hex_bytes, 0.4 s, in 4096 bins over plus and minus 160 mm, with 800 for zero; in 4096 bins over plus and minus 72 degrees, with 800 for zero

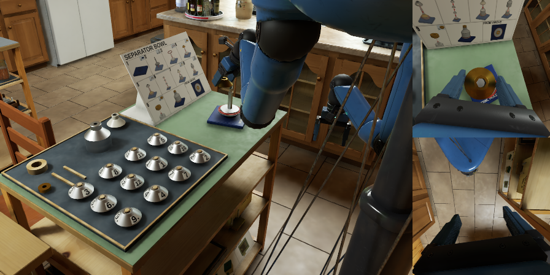R 486 701 1135, 0 100 -2, -93 1 37, 94. L 76 520 1271, -35 83 44, 79 1 61, 69. Base. Camera 1579, 1 53 85, 100 -2 0

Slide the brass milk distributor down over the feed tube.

8008008008008008000007AE9707E57FC80080A5B3800800800
